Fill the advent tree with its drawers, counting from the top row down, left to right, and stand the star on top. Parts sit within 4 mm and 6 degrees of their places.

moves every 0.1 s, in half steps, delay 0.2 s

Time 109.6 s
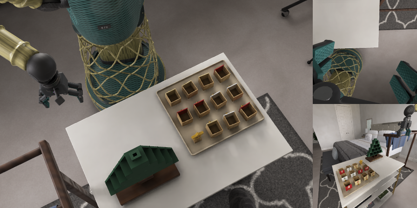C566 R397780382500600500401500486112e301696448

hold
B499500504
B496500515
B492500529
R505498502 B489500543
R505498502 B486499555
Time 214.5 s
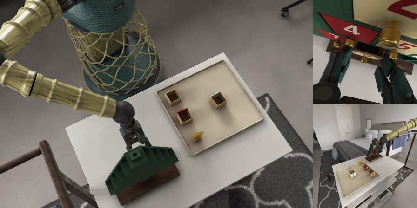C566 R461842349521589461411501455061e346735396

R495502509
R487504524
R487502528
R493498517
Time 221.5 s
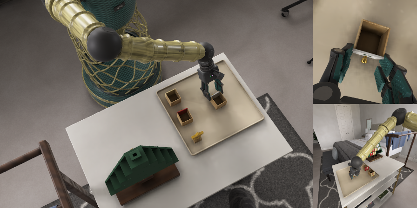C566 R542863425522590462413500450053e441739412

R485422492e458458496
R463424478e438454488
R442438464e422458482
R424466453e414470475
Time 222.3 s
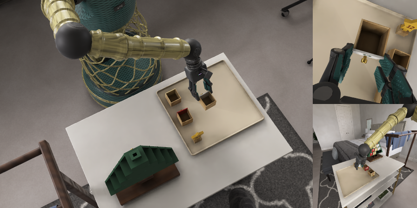C566 R525843414522590462413500450053e417725406

R409500446499502503500e407498478
R410498448e406500481
R412498447500502500500e404502485
R412498447500504500500e403502487
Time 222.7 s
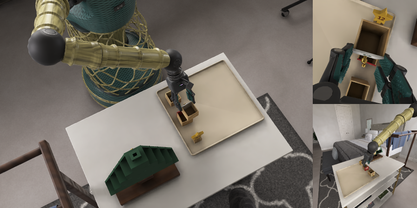C566 R508843404522590462413501451053e396724400

R411498445e402506490
R411498445e402508494
R411498445e399512498
R412498447498502501500e401516502
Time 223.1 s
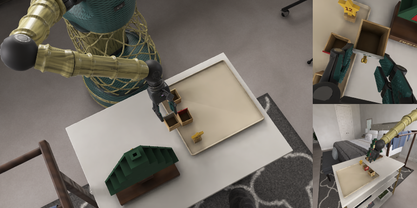C566 R486842391521590461412501452053e374725397

R412498447e398518505
R410498448e400520509
R412498447500502500500e401522512
R416498445500504500500e405526515
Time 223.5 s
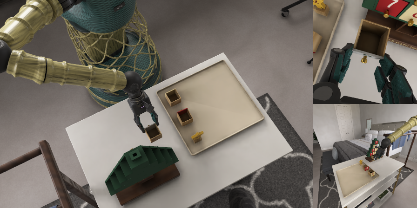C566 R469842380521590461412500453053e351729397

R420498445e415528517
R433498444e432526515
R451498444e452522510
R475498452e479514503
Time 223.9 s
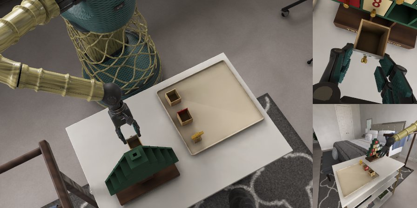C566 R447842367521590461411501454053e329735401

R496498464e501504497
R507498477e513498496
R509498487e512498497
R505498493e505502497
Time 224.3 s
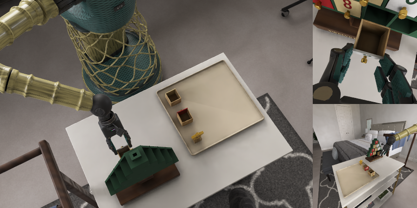C566 R441842356521590461411501455053e323738402

R504498494
hold
hold
hold
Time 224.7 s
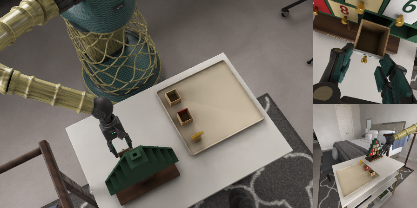C566 R442842354521590461411500455053e325738401

hold
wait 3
R504498503
hold
R501500502
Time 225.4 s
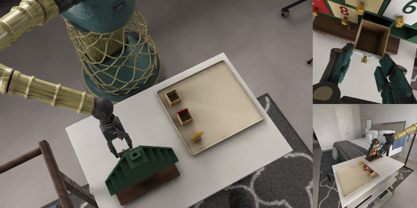C566 R442842353521590461411500455053e325738401

hold
hold
R501498497
R504498494
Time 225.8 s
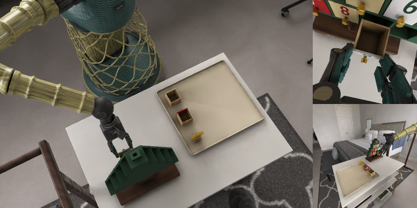C566 R442842354521590461411500455053e325738401

R506498490
R507500488
R508498485
R509498482
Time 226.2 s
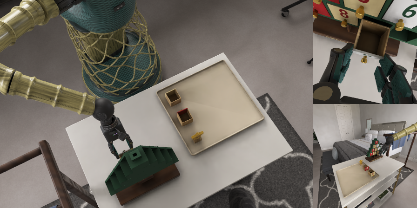C566 R443842352521590461411500455053e326738401

R515500475
R517500467
R517500467
R514498473e516506492
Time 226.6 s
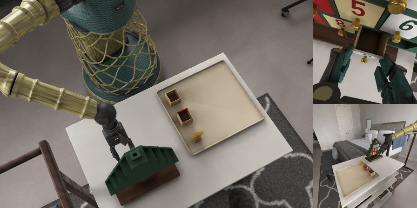C566 R445842347520590461411500455053e329737400

R508498485
hold
hold
hold
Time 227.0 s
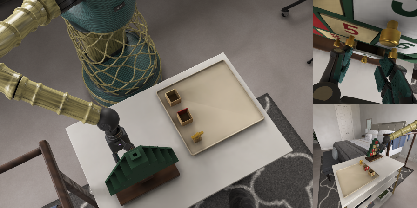C566 R448842342520590461411500455053e333738398

R501500502500500500510
R501500502500500500509
hold
hold
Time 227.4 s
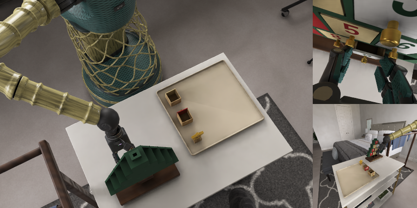C566 R448842342521590461411501455055e333738398

R495500509
R490502525
R489502528
R493500517
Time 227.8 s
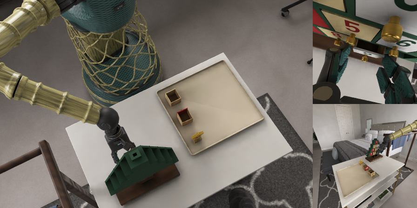C566 R447842343521590461411500455062e333738398

hold
hold
R501500502500500500460
R501498502500500500460
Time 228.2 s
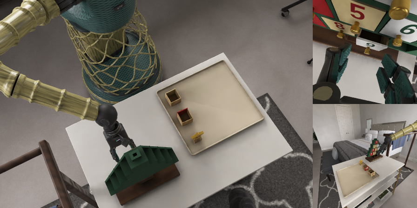C566 R446842346521590461411501455062e331737399

R500498500500500500460
R500498500500500500460
R501500502500500500479
hold
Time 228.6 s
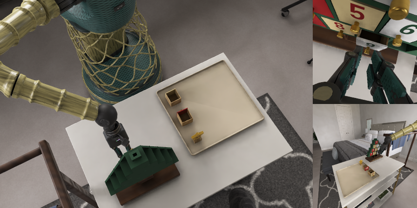C566 R446842346521590461411501455016e331737399

R502500499
R505498491
R511498481
R514500478
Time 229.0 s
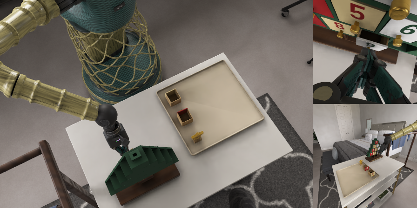C566 R446843346521590461411501455000e331737399

R512500479
R507500488498500501500e508504494
hold
hold
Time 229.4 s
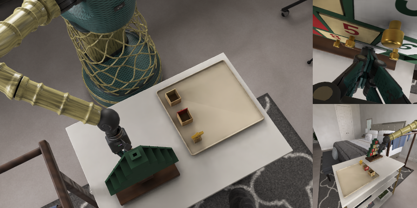C566 R448843341520590461411500455000e334737398

hold
R495498513
R489498528
R487498546
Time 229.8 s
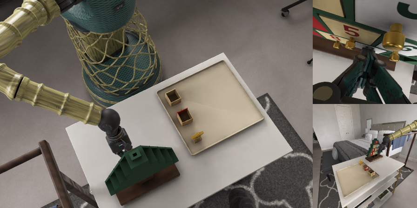C566 R448843342520589460411500455000e334738397

R493500563500502500500
R521504574e513490500
R552506579503502501540e549484492
R571508577503502501540e576478487
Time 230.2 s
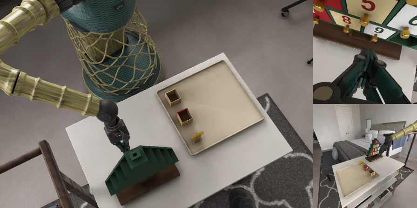C566 R446843353520589460410500455000e331736399

R578508573500502500540e588476488
R580506572500502500540e590478489
R580506572502502499523e594482492
R579506571e593484495
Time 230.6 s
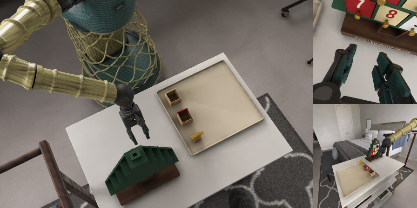C566 R460844367519589460410500457043e345732397

R579508571e597486498
R578508569502500499500e597490502
R579508571502502499500e597492504
R578506569e597494508
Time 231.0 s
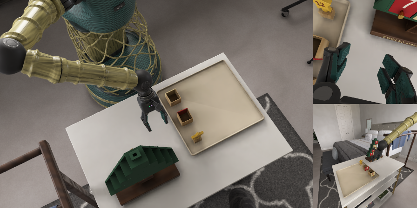C566 R479846385519590460409500458066e366728396

R577506567e596498511
R567510561500500500500e586502512
R556514551e571506510
R540516536
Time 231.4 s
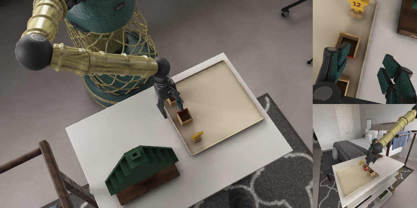C566 R496848399518590460409500459066e388726398

R524516522
R510510511
hold
hold
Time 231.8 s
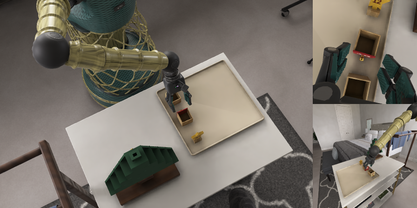C566 R503851406518590460409500459066e401727400

hold
hold
R501514497500502500500
R503528496
R505540496
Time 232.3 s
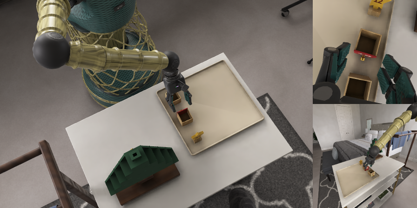C566 R503851407518590460409501459066e402728400

R504544498e520528490
R500540500e515528490
R500528500e510520493
R500516500e507512497
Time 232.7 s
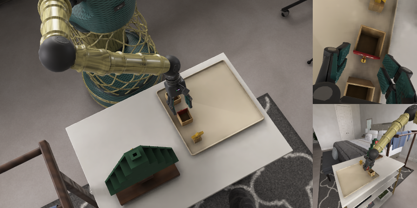C566 R504859406518590460408500460066e406732398

Re504504500
hold
R501498502500500500483
hold
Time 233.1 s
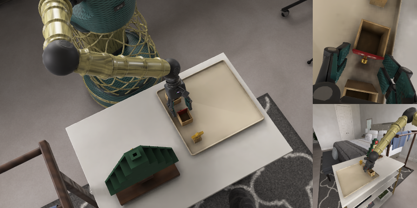C566 R504863405518590460408500460066e407735397

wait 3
R500500500500500500495
hold
hold
R500484500
R498464501
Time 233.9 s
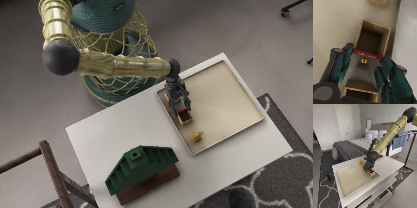C566 R504863406518590460408500460053e407735398

R492436497e467464509
R481418489e444456509
R457422472e422460504
R433442457e403472498
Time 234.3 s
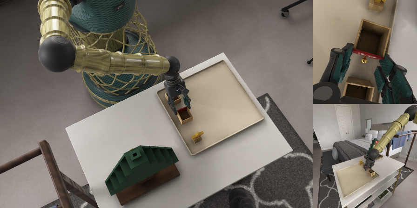C566 R503856405518590460408501460053e403730399

R416470445498498501500e394490492
R409490442e391504491
R407498441e392510493
R408496443501498502500e389512496
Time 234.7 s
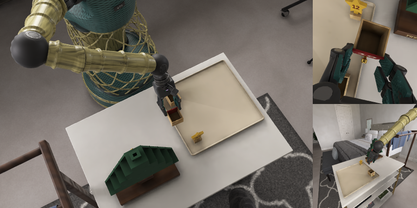C566 R490843397519590460409501459053e383724398

R408496443e389516501
R408498443498498501500e389520505
R407498441498498501500e389522509
R407498441e391526513
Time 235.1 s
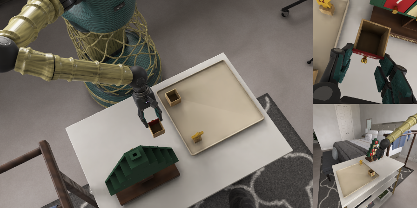C566 R472842386519590461409500458053e358727397

R407498441e391530518
R408498443498498501500e393534523
R409496442e397538526
R413496440e406542526
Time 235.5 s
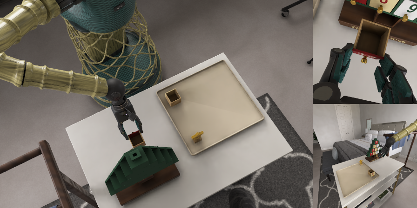C566 R449842371520590461410501456053e333733400

R426496436
R445498438
R473498449498500501500
R493498463
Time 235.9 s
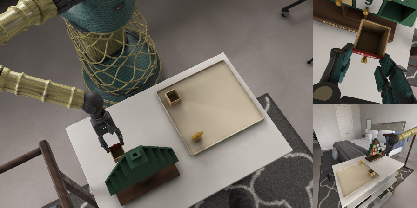C566 R430842358520590461411501455053e312742406

R504496476
R508498485500500500500
R506498490
R504498494
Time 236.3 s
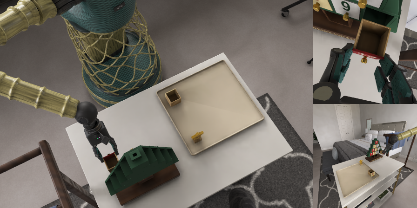C566 R427842349520590460411500455053e310743406

hold
hold
hold
R503500496
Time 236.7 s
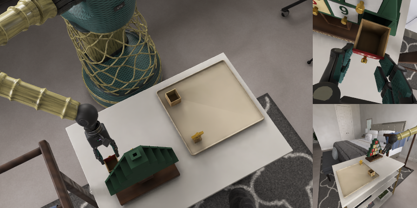C566 R428842347520590460411500455053e312743406

R507502492500498500500
R508502489
R508500489e506504495
R507498488
R509498482
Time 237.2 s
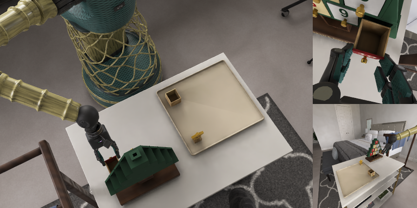C566 R429842345521590461411500454053e313742405

R516498472
R519500466
R517500467
R515500475
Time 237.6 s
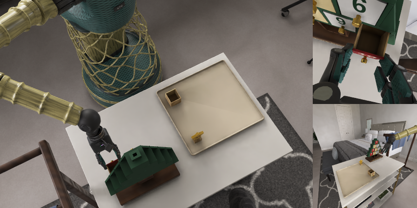C566 R431842341521590461411500454053e317742403

R507498488
R503498496
hold
hold
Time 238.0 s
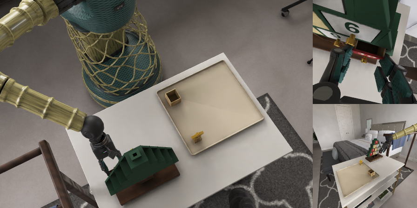C566 R434842335520590461411500454053e322741401

R501498502500500500510
R501498502500500500509
hold
hold
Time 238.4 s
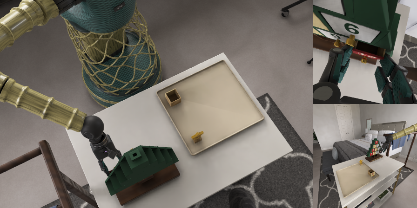C566 R434842335521590461411500454062e322741401

R498500510
R490502525e478510506
R486502527
R491500518
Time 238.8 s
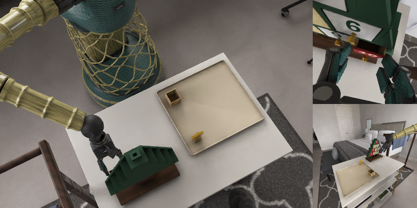C566 R433842337521590461411500454062e321741401

hold
hold
R501500502500500500460
R501500502500500500460
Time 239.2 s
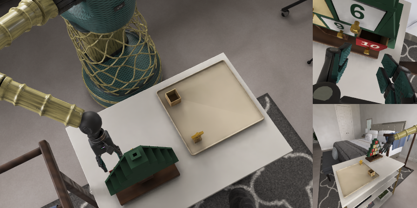C566 R432842340521590461411500454062e318742403

R501500502500500500460
R501498502500500500460
R500498500500500500479
hold
